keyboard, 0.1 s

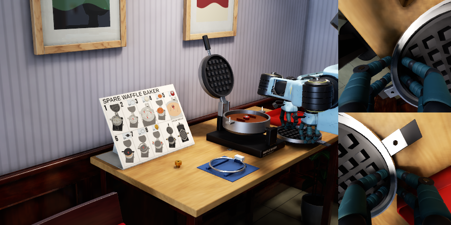R 612 629 1938, 0 100 -1, -17 1 98, 9, tips 18 -18 130, 19 7 130, -19 7 130, -19 -20 131. L 646 628 1730, -1 100 -1, -17 1 99, 13, tips 18 19 130, 19 -10 130, -19 -10 130, -19 18 130. Base. Camera 664, 0 28 96, 100 -1 0

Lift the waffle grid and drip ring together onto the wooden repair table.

R> f2 x9 L> f3 x13
